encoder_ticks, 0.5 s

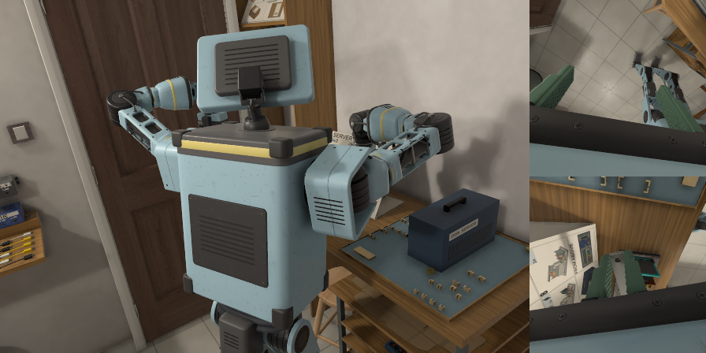R joints 109 27 -99 91 -81 85 -22, 483 -114 203, -1 0 -100, -100 8 1, 17. L joints 13 118 11 119 121 -88 31, 312 410 348, 0 0 -100, 0 -100 0, 110. Torso joints 508. Base. Camera -767 -585 791, 75 54 -39, 55 -83 -12
3290,2351,916,3084,1121,3013,1797,17,2195,3387,2173,3403,3422,1045,2396,110,508,0,0,2048

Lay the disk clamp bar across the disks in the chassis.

3282,2129,919,2910,1138,3007,1988,0,2200,3385,2172,3404,3422,1043,2397,110,507,0,0,2048
